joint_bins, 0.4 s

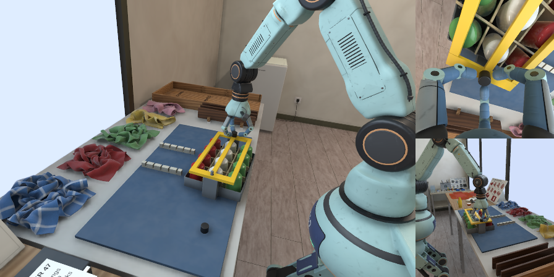R joints 38 28 108 8 38 -40, 355 -295 902, 0 0 -100, 100 -9 0, 31, tips 0 -24 132, 19 13 132, -21 11 132. Torso joints 271. Base. Camera 265 562 1331, 20 -86 -47, -96 -26 8

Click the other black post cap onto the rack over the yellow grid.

128 125 128 128 131 128 61 128 128 128 128 128 128 128 128 128 128 128 128 128
